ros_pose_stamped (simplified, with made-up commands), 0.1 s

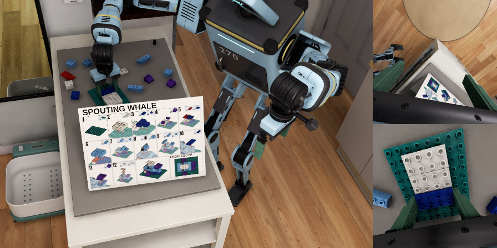R 516 -370 45, -1 -1 -100, 95 -33 -1, 62. L 583 396 381, 0 0 -100, 100 -10 0, 110. Base. Camera 1365 647 1296, -55 -39 -74, -63 78 6
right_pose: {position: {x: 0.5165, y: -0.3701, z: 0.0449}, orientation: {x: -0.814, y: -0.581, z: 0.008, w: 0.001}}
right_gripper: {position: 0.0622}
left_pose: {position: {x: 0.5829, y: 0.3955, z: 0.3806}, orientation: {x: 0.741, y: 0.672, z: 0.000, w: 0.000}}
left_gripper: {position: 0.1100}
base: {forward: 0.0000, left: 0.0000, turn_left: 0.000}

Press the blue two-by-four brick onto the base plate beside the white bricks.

right_pose: {position: {x: 0.5187, y: -0.3709, z: 0.0379}, orientation: {x: -0.814, y: -0.580, z: 0.007, w: 0.001}}
right_gripper: {position: 0.0522}
left_pose: {position: {x: 0.5834, y: 0.3955, z: 0.3799}, orientation: {x: 0.741, y: 0.672, z: -0.001, w: 0.000}}
base: {forward: 0.0001, left: 0.0000, turn_left: 0.000}
